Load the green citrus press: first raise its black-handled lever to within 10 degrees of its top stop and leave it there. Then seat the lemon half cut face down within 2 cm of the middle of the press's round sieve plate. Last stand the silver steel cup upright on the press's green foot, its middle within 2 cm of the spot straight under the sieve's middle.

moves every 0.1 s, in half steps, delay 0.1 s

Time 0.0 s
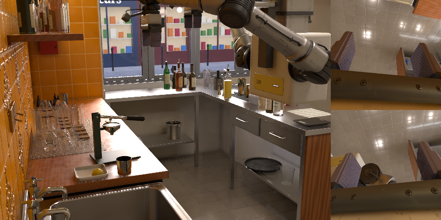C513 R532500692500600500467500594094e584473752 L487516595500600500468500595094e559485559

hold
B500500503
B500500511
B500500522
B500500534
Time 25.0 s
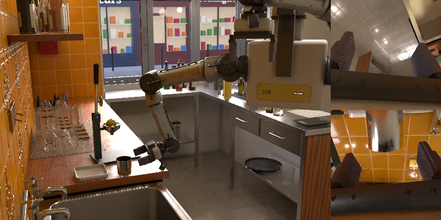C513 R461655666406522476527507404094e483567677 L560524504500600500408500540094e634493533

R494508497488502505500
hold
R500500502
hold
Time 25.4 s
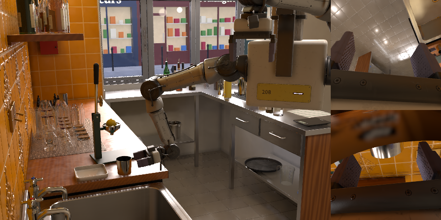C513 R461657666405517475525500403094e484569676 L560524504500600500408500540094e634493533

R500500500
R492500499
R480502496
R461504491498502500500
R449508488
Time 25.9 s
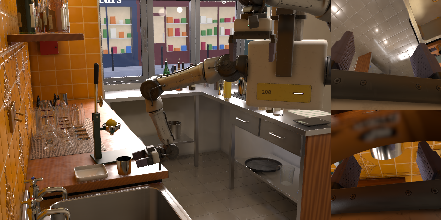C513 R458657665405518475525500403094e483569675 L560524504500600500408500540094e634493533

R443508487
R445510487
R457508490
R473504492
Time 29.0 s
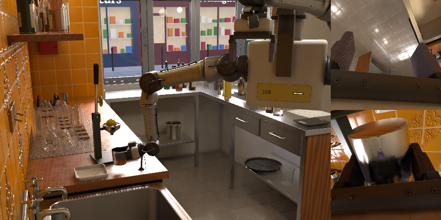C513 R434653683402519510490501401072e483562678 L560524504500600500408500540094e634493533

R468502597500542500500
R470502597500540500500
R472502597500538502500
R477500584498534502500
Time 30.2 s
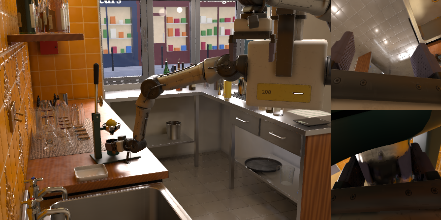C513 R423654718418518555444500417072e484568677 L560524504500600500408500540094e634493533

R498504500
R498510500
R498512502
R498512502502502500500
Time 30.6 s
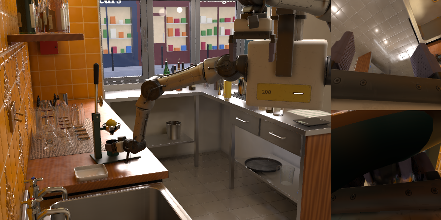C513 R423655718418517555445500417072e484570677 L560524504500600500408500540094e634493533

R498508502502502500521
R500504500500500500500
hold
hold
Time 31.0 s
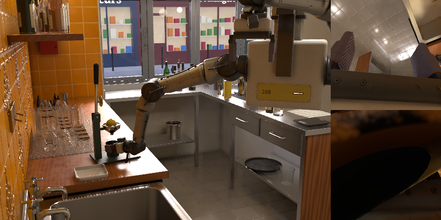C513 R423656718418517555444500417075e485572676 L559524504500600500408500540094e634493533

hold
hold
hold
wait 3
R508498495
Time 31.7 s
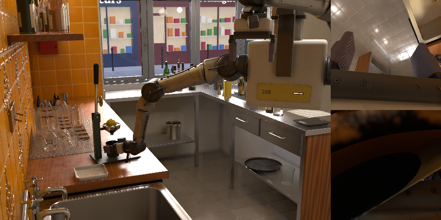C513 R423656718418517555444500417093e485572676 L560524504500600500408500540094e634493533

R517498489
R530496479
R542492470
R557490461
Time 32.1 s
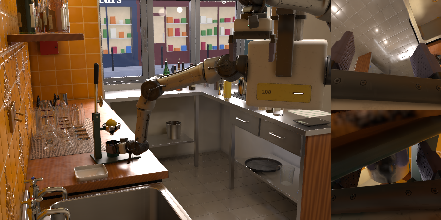C513 R429655714418517555444500417093e484568677 L560524504500600500408500540094e634493533

R564488454
R572484452
R572480450
R566478454
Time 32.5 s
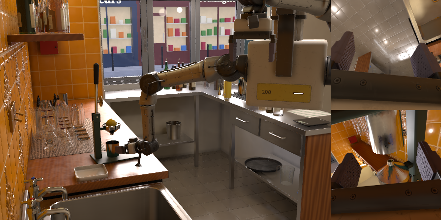C513 R443652704418517555444500417093e483562679 L560524504500600500408500540094e634493533

R557478461
R540482475
R525488484
R511494491
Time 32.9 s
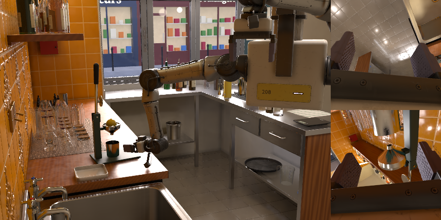C513 R452648698418517555444500417093e483559680 L560524504500600500408500540094e634493533

hold
hold
hold
hold
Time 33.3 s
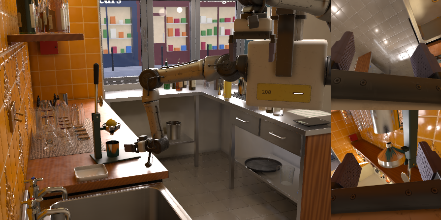C513 R453648698418517555444500417093e483559680 L560524504500600500408500540094e634493533

hold
hold
hold
hold
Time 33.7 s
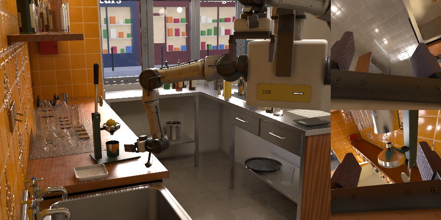C513 R453648698418517555444500417093e483559680 L560524504500600500408500540094e634493533

hold
hold
hold
hold
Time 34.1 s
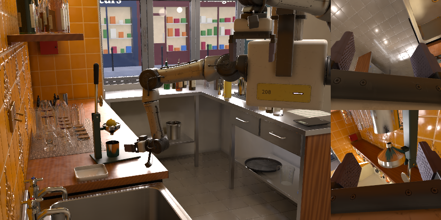C513 R453648698418517555444500417093e483559680 L560524504500600500408500540094e634493533

done
